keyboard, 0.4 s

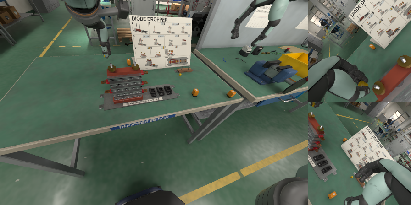R 259 76 320, 1 100 0, -48 1 88, 43, tips 12 12 105, 20 67 105, 6 67 105. L -144 166 347, 0 100 -1, 27 -1 -96, 6, tips 13 -29 104, 20 -46 106, 5 -50 105. Base. Camera 397, 7 76 65, 100 -9 0

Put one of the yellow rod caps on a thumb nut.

R> x1 L> d5 f5 w5 q1 x6
